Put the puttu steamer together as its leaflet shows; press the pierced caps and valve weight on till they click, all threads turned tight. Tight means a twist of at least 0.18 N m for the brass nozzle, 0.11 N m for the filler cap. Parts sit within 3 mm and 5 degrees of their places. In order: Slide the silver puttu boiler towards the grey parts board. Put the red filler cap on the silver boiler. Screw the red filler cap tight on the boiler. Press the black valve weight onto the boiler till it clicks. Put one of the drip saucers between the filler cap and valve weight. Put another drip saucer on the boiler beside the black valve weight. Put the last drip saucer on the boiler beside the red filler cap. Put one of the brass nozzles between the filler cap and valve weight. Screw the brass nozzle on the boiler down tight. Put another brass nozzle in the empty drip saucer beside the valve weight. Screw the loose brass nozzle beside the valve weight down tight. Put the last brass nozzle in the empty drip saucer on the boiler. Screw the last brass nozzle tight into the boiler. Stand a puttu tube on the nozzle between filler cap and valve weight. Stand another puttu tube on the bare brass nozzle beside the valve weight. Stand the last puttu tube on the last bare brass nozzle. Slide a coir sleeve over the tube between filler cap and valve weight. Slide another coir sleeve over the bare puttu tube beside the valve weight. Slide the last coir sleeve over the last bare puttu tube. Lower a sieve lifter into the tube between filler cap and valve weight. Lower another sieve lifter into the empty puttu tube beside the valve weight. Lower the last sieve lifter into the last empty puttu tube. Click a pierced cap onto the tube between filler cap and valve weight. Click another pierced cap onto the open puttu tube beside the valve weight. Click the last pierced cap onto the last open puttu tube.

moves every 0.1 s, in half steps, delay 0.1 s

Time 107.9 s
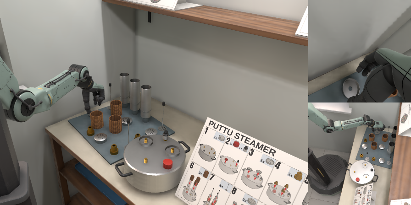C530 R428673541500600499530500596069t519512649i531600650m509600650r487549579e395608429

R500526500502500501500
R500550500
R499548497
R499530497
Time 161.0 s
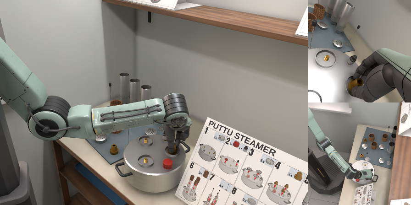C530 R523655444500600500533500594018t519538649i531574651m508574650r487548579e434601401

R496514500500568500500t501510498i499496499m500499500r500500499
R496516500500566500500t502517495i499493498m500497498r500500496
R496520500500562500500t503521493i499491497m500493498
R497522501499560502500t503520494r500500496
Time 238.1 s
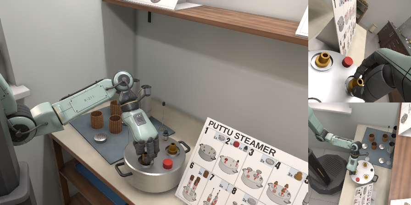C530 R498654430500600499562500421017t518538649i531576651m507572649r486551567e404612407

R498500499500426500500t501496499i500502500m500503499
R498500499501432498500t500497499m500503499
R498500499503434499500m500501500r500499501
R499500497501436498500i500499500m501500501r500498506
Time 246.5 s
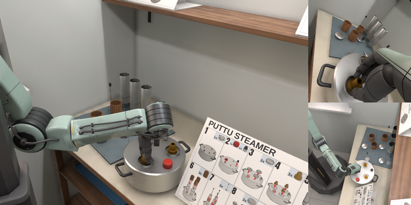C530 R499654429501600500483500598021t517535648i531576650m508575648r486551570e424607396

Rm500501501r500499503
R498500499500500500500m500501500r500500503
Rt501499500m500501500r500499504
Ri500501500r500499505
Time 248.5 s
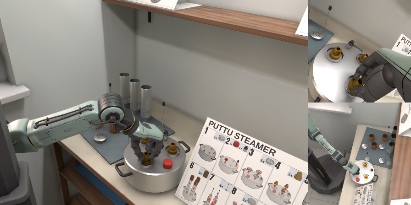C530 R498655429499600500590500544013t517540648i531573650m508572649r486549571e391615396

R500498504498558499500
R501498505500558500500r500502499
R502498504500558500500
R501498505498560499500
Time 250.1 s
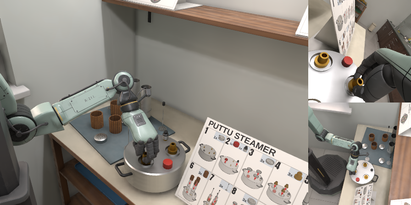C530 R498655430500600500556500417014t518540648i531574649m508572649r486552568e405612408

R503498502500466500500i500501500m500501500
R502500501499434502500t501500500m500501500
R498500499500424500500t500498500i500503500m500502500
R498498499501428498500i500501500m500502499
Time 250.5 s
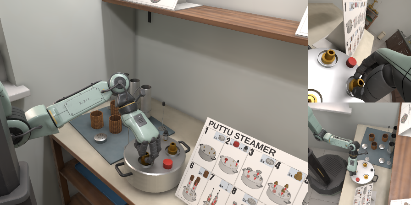C530 R499655430500600500570500429018t518537648i531575650m507574649r486552568e400613404

R498500499500432500500t499499499
R499502497500436500500r500500501
R501502498503438499500t501499500i500501500m500501501r500498505
R498500499503440499500r500497508
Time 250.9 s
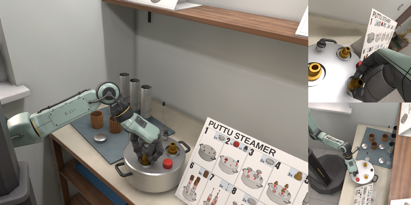C530 R498655430499600499598500481021t518536648i531576650m507576649r486552568e391615398

R499500497500442500500r500498506
R499500497500442500500r500499504
R501500498502442501500t501500500m501500500r500500503
R501502498502442501500r500499504
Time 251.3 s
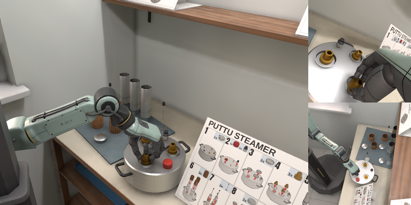C530 R498654429500600499596500527023t518535648i531577650m507577650r487549575e389615396

R501502498500440500500
R501500498500438500500m500501500
R501500498502436501500
R501500498501434503500
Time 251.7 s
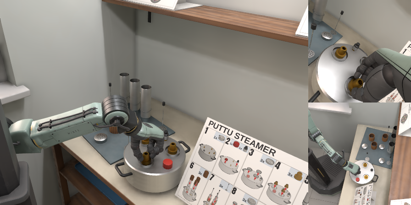C530 R499655429501600499574500567023t519535648i531577650m508577650r487548579e395615396

R503500499499428502500
R503500499499422502500
R503500499501416503500
R500500500501412503500
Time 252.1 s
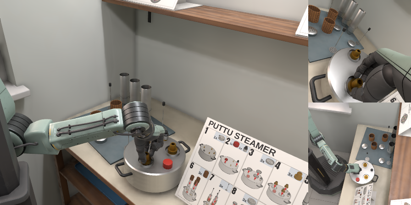C530 R499655429501600499528500596024t519535648i531577650m508578650r487548579e410612395

R500498500501430503500
R500498500498466503500
hold
hold
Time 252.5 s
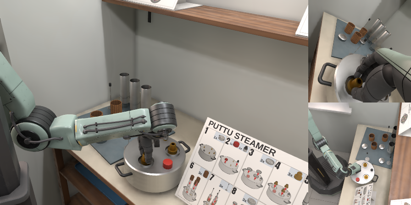C530 R499655429501600500479500598024t519535648i531577650m508578650r487548579e425606396

hold
hold
R502500501500498500500m500499500
Rt500504500i500496500m500495500
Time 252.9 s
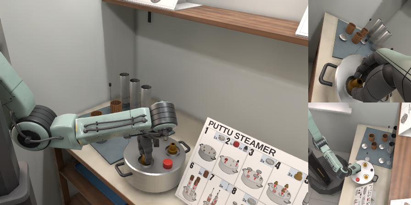C530 R499655429500600500479500598024t519535648i531577650m508578650r487548579e425606396

hold
R498500499500508500500m500495500
R498500499500542500500t500499500i499500500m500498500
R497502498500576500500t501506498i499497499m500497499r500500499
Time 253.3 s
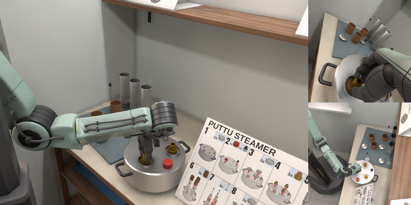C530 R499655429500600500481500598018t519537648i531575650m508573650r487548579e425606396

R497500498501586498500t502515496i499493498m499494497r500500497
R496500500501582498500t503524492i498488496m499491495r500500496
R497500501500578500500m499490495
R499500502500574500500t505523492i498488496r500500497
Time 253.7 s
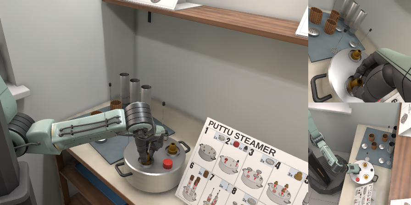C530 R499655429499600500539500592015t518539648i531574650m508572649r487548577e407612395

R499500502499568497500m500490496r500500497
R499500502499566497500r500500497
R498500503498562499500r500501497
R498500503498560499500r500501497
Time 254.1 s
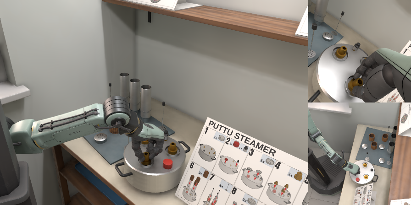C530 R499655429499600501581500559014t518539648i531573650m508572649r487548573e394615396

R501500503499560497500
R501500503498558499500r500501497
R500498504498558499500
R500500504498558499500
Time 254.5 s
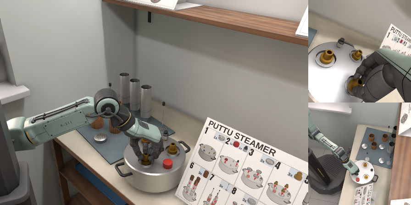C530 R498655429499600500599500517014t518539648i531573649m508572649r487549570e389615396

R501500503500560500500r500502499
R501498503500562500500
R502498504498564499500
R502500504498566499500
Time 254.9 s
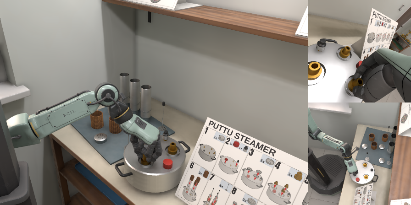C530 R498655429500600501596500471014t518540648i531573649m508572649r486551568e391615398

R502500504499574502500
R504498505499580502500
R504498505499564502500
R502498504499530502500t507523492
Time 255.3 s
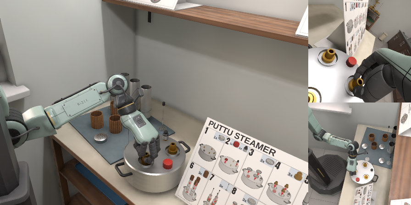C530 R498655430500600501572500430014t518540648i531573649m508572649r486552568e402613406

hold
R503498502500500500500
hold
Rt503512497i499494498m500495498
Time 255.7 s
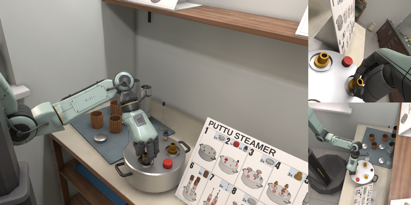C530 R498655430500600500556500417014t518539648i531573649m508572649r486552568e406612408

R502498504500498500500t499500500i500499500m500500501
Rt500499500i500501500m500501500
R503500502500500500500i500501500
R502500501500482500500t501500500i500501500m500501499
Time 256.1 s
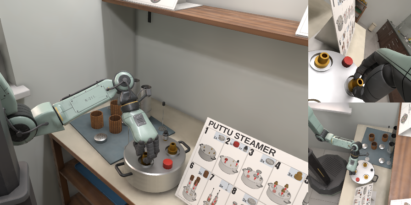C530 R498655430500600500556500417017t517538648i531574650m508573650r486552568e405612408

R499500502500448500500t501500500i500501500
R498500499500426500500t501499500i500502500m500502500
R499498497500426500500i500501500
R498500499501432498500t500499499m500500499
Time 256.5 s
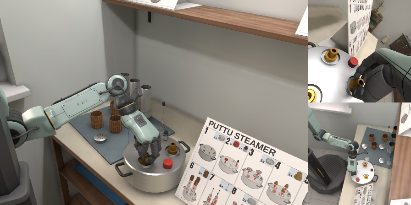C530 R499655430499600500580500440020t518537648i531575650m508575650r486552568e398614403

R498502499501434498500
R499500497501438498500m500501500r500499501
R499500497502440501500r500499502
R499500497502442501500t500500501
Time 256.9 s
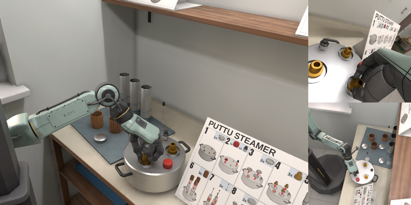C530 R498655430500600499599500487021t518536647i531576650m508576649r486552568e390615397

R501500498503442499500i500501500r500499505
R501502498501444498500t501499501m500501500r500499506
R501502498500444500500r500498508
R498500499502444501500i500501500
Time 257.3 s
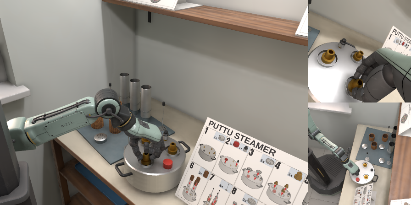C530 R499655429500600500595500532023t518535648i531576650m508577649r487550573e389615396

R501500498502442501500
R501500498499436502500r500500502
R501500498499434502500
R503500499502430501500
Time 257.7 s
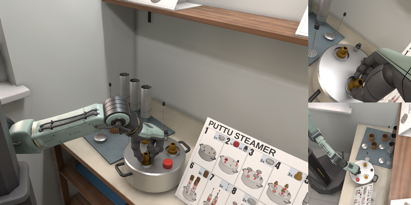C530 R498655429500600499571500571024t519535648i531577650m508577649r487549578e397614396

R503500499501426503500
R501500498499422502500
R500500500499414502500
R501500498501414503500
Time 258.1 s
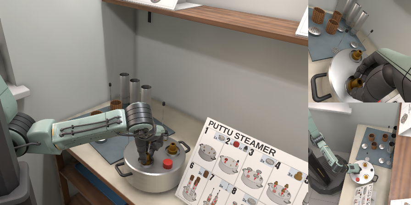C530 R499655429501600500522500598024t519535648i531577650m508578649r487549579e412611395

R503498499501444503500
R500498500498480503500
hold
hold
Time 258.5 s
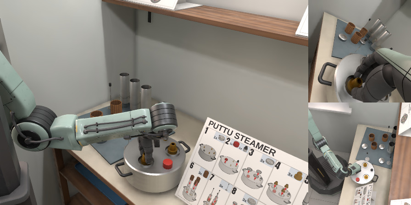C530 R499655429500600500479500598024t519535648i531577650m508578649r487549579e425606396

R500500500500500500500
hold
Rt500503500i500498500m500498500
R500500500500498500500t500504500i500496500m500496500
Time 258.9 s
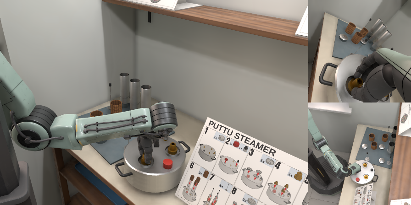C530 R499655429500600500479500598024t519535648i531577650m508578649r487549579e425606396

Rt500504500i500496500
R497498501500500500500t500504500i500501500m500496500
R498500499500520500500t500499500m500496500
R500502500500556500500t501503499i499497499m500499500
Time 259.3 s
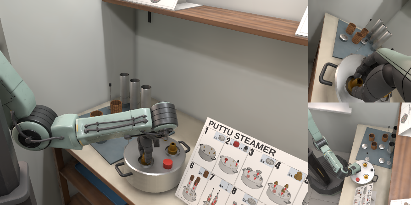C530 R499655429500600500479500598018t519537649i531575650m508574649r487549579e425606396

R497500501500582500500t502513496i499492498m500496498r500500498
R494500499500586500500t503523493i498488497m500493496r500500496
R496500500501582498500t504525491i498488496m499491495
R496500502499576497500i498488496r500500497
